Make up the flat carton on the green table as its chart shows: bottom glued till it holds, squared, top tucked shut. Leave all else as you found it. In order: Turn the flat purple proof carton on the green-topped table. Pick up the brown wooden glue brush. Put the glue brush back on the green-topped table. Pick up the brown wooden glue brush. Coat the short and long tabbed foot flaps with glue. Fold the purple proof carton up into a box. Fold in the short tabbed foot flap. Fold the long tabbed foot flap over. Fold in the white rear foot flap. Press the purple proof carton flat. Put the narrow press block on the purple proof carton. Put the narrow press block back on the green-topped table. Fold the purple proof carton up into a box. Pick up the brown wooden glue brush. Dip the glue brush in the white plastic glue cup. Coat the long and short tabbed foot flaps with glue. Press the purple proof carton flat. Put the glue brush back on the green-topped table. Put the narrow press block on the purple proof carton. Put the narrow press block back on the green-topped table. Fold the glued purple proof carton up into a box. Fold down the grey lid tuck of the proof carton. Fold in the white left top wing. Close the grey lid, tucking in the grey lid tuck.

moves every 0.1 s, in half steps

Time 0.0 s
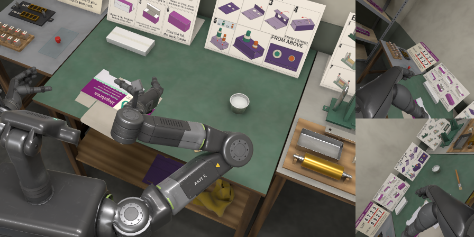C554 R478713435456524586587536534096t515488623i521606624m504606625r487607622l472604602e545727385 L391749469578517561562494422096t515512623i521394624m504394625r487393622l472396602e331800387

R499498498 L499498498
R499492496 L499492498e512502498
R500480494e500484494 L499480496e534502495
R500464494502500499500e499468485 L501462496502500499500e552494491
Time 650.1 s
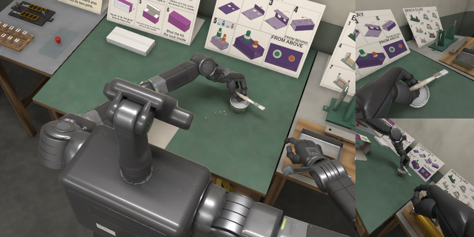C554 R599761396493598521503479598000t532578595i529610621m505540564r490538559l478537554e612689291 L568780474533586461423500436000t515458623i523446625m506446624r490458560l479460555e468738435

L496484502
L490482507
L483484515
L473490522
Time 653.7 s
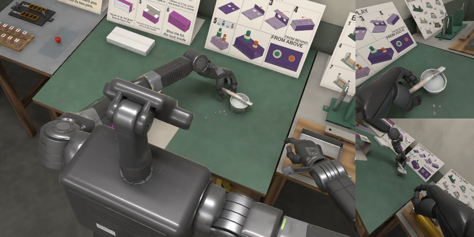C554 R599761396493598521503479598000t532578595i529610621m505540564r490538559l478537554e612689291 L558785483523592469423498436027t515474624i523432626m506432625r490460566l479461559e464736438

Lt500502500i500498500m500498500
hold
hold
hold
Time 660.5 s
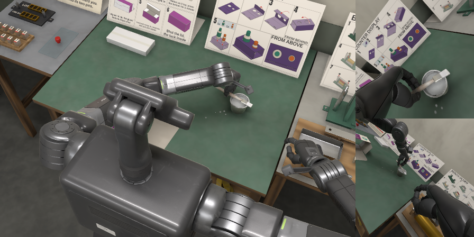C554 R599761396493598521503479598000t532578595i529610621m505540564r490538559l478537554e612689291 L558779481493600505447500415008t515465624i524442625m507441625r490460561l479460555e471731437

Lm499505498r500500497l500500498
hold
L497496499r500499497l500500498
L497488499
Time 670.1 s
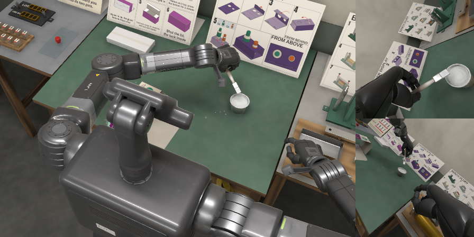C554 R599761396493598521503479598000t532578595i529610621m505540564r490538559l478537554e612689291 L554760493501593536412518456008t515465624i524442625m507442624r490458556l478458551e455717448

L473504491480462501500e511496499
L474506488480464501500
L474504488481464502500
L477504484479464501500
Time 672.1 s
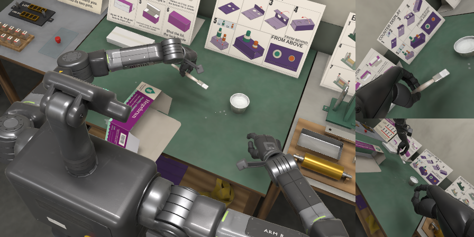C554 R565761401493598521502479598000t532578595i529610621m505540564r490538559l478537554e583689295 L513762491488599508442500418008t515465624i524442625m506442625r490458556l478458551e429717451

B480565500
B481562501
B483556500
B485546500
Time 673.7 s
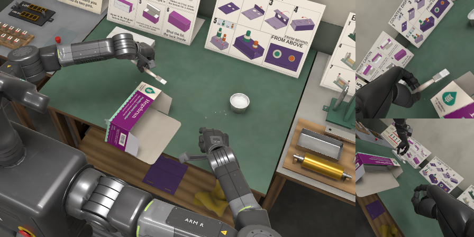C554 R531761406493598521502479598000t532578595i529610621m505540564r490538559l478537554e545689301 L478762496488599508442500418008t515465624i524442625m506442625r490458556l478458551e391717456

hold
R490500502 L490498498500498500500
R459514513 L457500494498490496500
R425530524 L419502488497478493500
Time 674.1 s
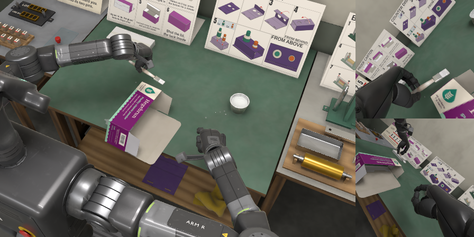C554 R527763407493598521502480598000t532578595i529610621m505540564r490538559l478537554e545692301 L474763496489599507446500416008t515465624i524442625m506442625r490458556l478458551e389718457

R403542533499500498500 L393504484496472491500
R398542537 L388504482496470491500
R400542536 L388504482496470491500e402514502
R400542536499500498500 L389504480495468489500e401510496
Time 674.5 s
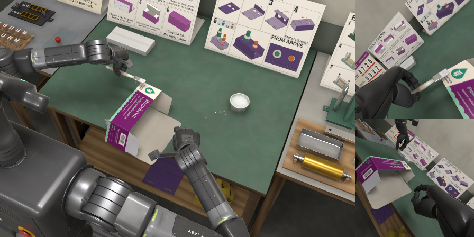C554 R508772414493598520502480598000t532578595i529610621m505540564r490538559l478537554e543724307 L453764492495600504463501407008t515465624i524442625m506442625r490458556l478458551e370722458

R402542535 L390508479493468490500e403510491
R402546535 L397516478492468493500
R415560531499498498500 L424546480485470496500
R431574526 L457574485479472499500
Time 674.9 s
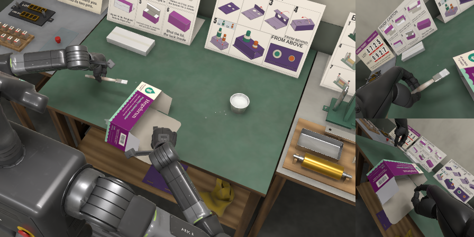C554 R491782420494598519501481598000t532578595i529610621m505540564r490538559l478537554e533748318 L436769488500600496483496402008t515465624i524442625m506442625r490458556l478458551e354724456

R456578519 L490596487474478501500
R475570512 L504598489475482503500
R491552504 L508566494484488503500
R496536500 L503530496
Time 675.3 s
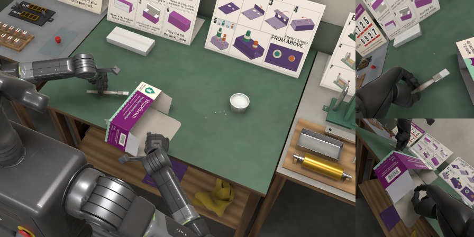C554 R486794423494598519501481598000t532578595i529610621m505540564r490538559l478537554e525756320 L437785486499598483494483402008t515465624i524442625m506442625r490458556l478458551e357732454

R497522495
R500514491
R499510489
R502508490
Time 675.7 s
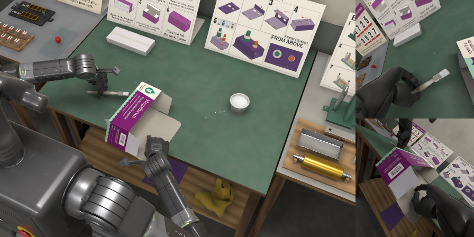C554 R486797422494598520501480598000t532578595i529613620m505540564r490538559l478537554e524757318 L436785486499599483494483402008t515465624i524442625m506442625r490458556l478458551e358732454

R501506493
Ri500496502
hold
Ri499494503
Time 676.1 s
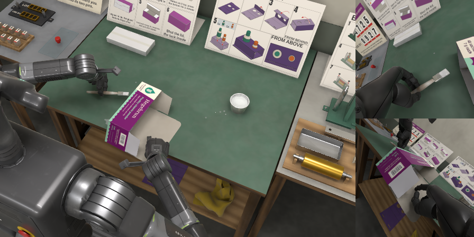C554 R486797421494598520501480598000t532578595i529614620m505540564r490538559l478537554e524757317 L436785486499599483494483402008t515465624i524442625m506442625r490458556l478458551e358732454

Ri499493503
hold
Lm500505497
L502498499
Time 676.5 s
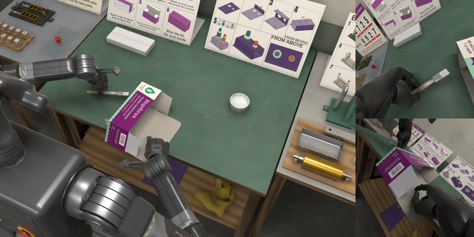C554 R486797421494598521501479598000t532578595i529614620m505540564r490538559l478537554e524757317 L436785486499599483494483402008t515465624i524442625m506442625r490458556l478458551e358732454

Ri499492503 Le502494504
hold
Ri499491503
Ri499491503
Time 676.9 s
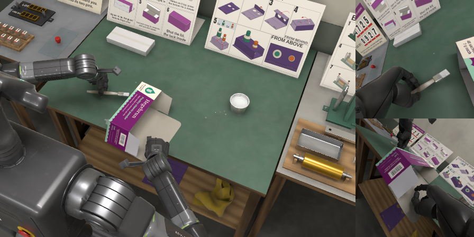C554 R486797421494598521501479598000t532578595i529612620m505540564r490538559l478537554e524757317 L437785486499599483494483402008t515465624i524442625m506442624r490458556l478458551e358732454

Ri499490503
Ri499489503
hold
hold
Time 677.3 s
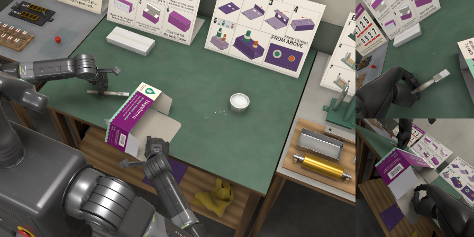C554 R486797421494598521501479598000t532578595i529610621m505540564r490538559l478537554e524757317 L437785486499599483494483402008t515465624i524442625m506442624r490458556l478458551e358731454

Ri499491503
hold
hold
hold
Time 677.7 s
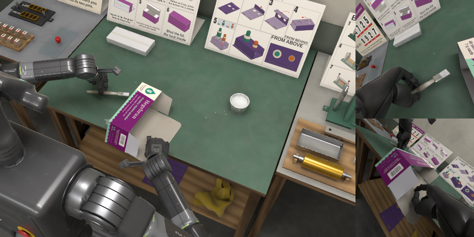C554 R486797421494598521501479598000t532578595i529610621m505540564r490538559l478537554e524757317 L437785486499599483494483402008t515465624i524442625m506442624r490458556l478458551e358732454

hold
L504498498
L524496491496496500500
L547494482493494499500
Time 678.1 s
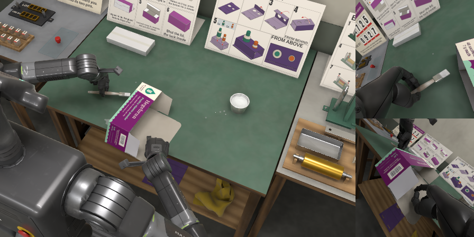C554 R486797421494598521501479598000t532578595i529610621m505540564r490538559l478537554e524757317 L439785485499598481496481402008t515465624i524442625m506442624r490458556l478458551e359732454

L554494479493494499500
L544496481
L535498486
L533500485
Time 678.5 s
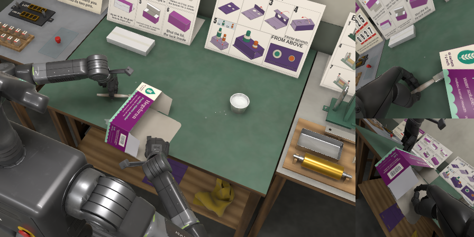C554 R486797421494598521501479598000t532578595i529610621m505540564r490538559l478537554e524757317 L448784482500598479497479402008t515465624i524442625m506442624r490458556l478458551e368733454

L533502485
L532502487
L523502493
L513500500
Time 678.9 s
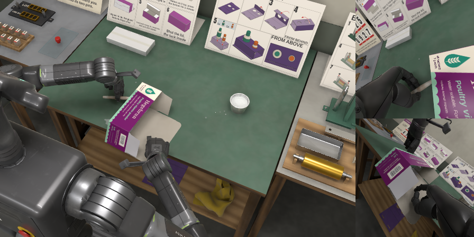C554 R486797421494598521501479598000t532578595i529610621m505540564r490538559l478537554e524757317 L453785480500598479497479402008t515465624i524442625m506442624r490458556l478458551e374734454

Ri498492503 L504502505
L501502506
L498502505
L495500504
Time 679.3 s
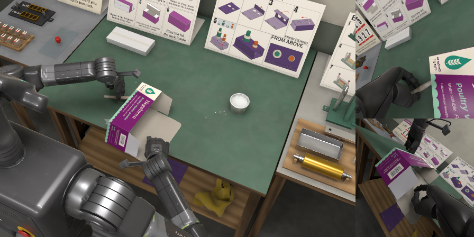C554 R486797421494598521501479598000t532578595i528610621m505540564r490538559l478537554e524757317 L454786481500598479497479402008t515465624i524442625m506442624r490458556l478458551e374734453

L493498503
L491498504
L491498504
L491498504e495492504
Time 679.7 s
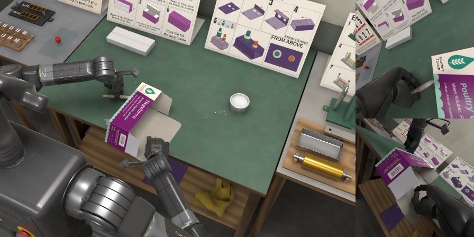C554 R486797421494598521501479598000t532578595i528610621m505540564r490538559l478537554e524757317 L452786482500598479497479402008t515465624i524442625m506442624r490458556l478458551e373734454

L493498503
L494498505
Ri499492503 L493500503
L493500503
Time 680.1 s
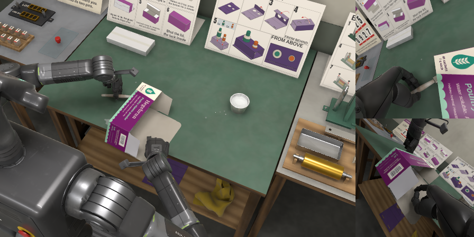C554 R486797421494598521501479598000t532578595i529610622m505540564r490538559l478537554e524757317 L451786483500598479497479402008t515465624i524442625m506442624r490458556l478458551e372733454

L493498503
L493498503
Ri499493502 L493498503
L491500504
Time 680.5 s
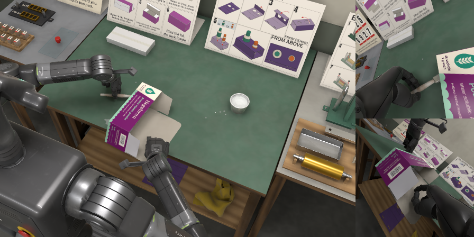C554 R486797421494598521501479598000t532578595i529610622m505540564r490538559l478537554e524757317 L450786483500598479497479402008t515465624i524442625m506442624r490458556l478458551e371733454

L492500506
Ri499492502 L494500505
L493498503
L492498502
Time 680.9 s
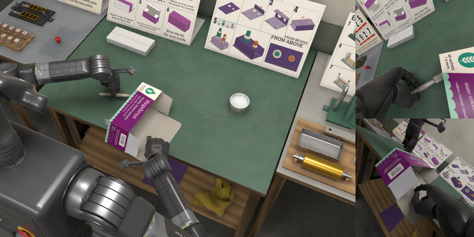C554 R486797421494598521501479598000t532578595i529610621m505540564r490538559l478537554e524757317 L448786484500598479497479402008t515465624i524442625m506442624r490458556l478458551e370733454

L490494498
L493492490
L504496485m499504499
L517502479
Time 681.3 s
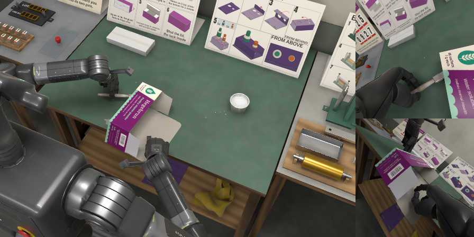C554 R486797421494598521501479598000t532578595i529610621m505540564r490538559l478537554e524757317 L448785483500598479497479402008t515465624i524442625m506442625r490458556l478458551e369733454

L529506477
L529506477
L521506488
L510504498
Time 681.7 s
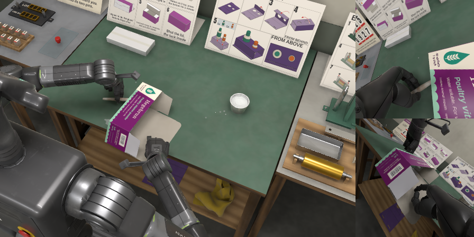C554 R486797421494598521501479598000t532578595i529610621m505540564r490538559l478537554e524757317 L453787479500598479497479402008t515465624i524442625m505442625r490458556l478458551e373734453

Ri499492503 L505502506
L502502508
L499500507
L495500504
